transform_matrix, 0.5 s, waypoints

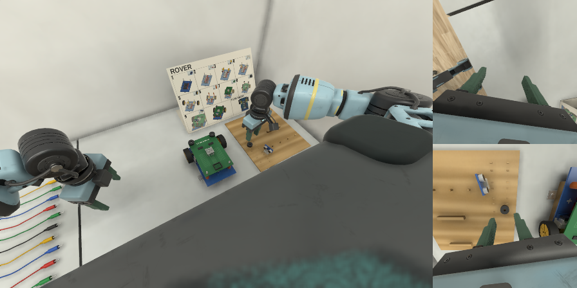R 461 -373 835, -1 0 -100, -23 97 0, 39. L 432 163 911, 1 0 -100, 88 -47 1, 78. Base. Camera 143 -34 1370, 52 -27 -81, -46 -89 0
right matrix: -0.974 -0.228 -0.006 0.461 -0.228 0.974 0.002 -0.373 0.006 0.004 -1.000 0.835; gripper: 0.039
left matrix: 0.475 0.880 0.008 0.432 0.880 -0.475 -0.001 0.163 0.003 0.008 -1.000 0.911; gripper: 0.078
base: 0.000 0.000 0.000

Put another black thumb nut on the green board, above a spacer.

right matrix: -0.973 -0.230 -0.005 0.460 -0.230 0.973 0.001 -0.374 0.005 0.002 -1.000 0.774
left matrix: 0.475 0.880 0.008 0.432 0.880 -0.475 -0.001 0.163 0.003 0.007 -1.000 0.911
